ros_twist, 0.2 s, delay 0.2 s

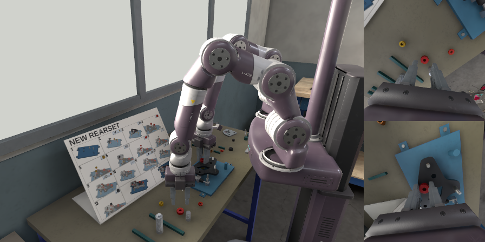R 335 -17 60, 0 0 -100, -89 47 0, 25. L 366 260 61, 0 -1 -100, -97 -26 0, 35. Base. Camera 204 871 623, 23 -89 -39, -97 -25 0

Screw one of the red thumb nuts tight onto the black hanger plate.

right_twist: {linear: {x: 0.000, y: 0.000, z: 0.000}, angular: {x: 0.00, y: 0.00, z: -2.20}}
right_gripper: {position: 0.000}
left_twist: {linear: {x: 0.000, y: 0.000, z: 0.000}, angular: {x: 0.00, y: 0.00, z: 0.00}}
left_gripper: {position: 0.035}
cmd_vel: {linear: {x: 0.000, y: 0.000}, angular: {z: 0.00}}
